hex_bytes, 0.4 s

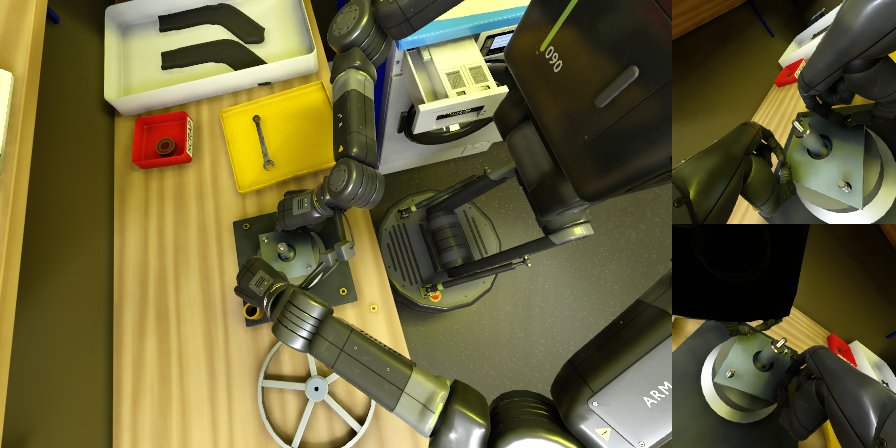R -113 634 193, -8 100 -1, -100 -8 -2, 3, tips 16 34 106, 18 58 109, 6 45 62, -10 43 56, -22 42 51. L -175 636 97, -13 99 10, 81 16 -56, 3, tips 18 -33 107, 19 -57 107, 7 -45 63, -10 -43 56, -22 -42 51. Base. Camera 710, -5 95 31, 100 6 0

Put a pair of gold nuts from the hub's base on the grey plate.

800800800800800800EC37FE7C08067F384F80F8008008008008008008008008007FC7FE803800800800EBF7FF84B80D7FE7C2805800800800800800800800800800800800800
